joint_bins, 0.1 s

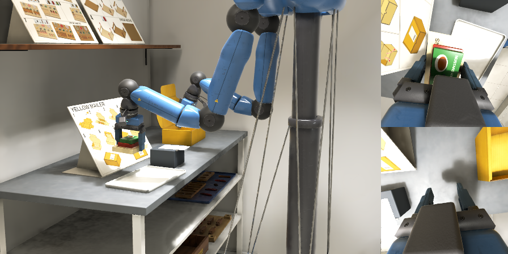R joints 2 -4 123 1 -97 -2, 470 -222 137, 37 -1 -93, 0 -100 1, 60. L joints 10 12 104 13 -112 -95, 505 246 121, 8 -20 -98, -100 0 -8, 84. Torso joints 782. Base. Camera -309 1883 492, 33 -93 -16, -94 -33 0

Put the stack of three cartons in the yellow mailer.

127 128 128 127 128 129 163 129 128 128 128 128 127 212 128 128 115 128
